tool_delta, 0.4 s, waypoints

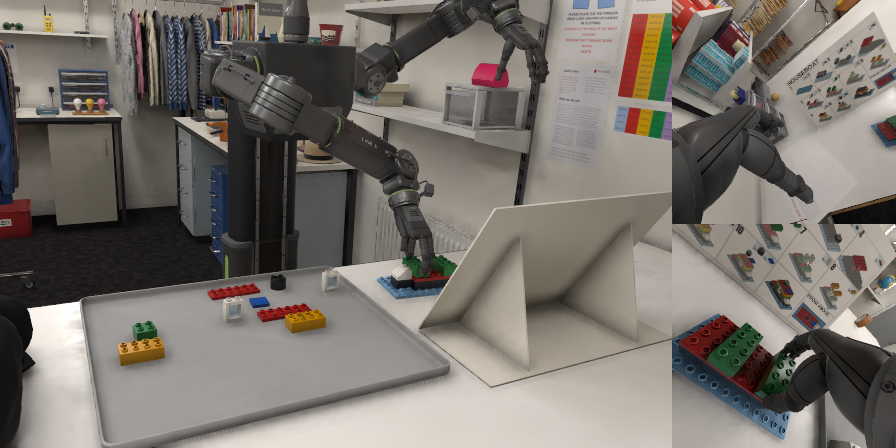R 187 417 1116, 0 100 -1, 33 -1 -94, 58, tips 12 6 104, 20 76 105, 5 76 105, -9 36 47, -18 35 43. L 404 46 1323, 0 100 0, -59 0 81, 81, tips 13 10 103, 18 -89 104, 3 -89 105, -11 -90 102, -24 -88 86. Base. Camera 471, 1 29 96, 100 -5 0

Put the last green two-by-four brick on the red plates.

R500500512501499500485t504541489i499478498m499480497r500500500l501499500 L499498501500500500500 B500500500
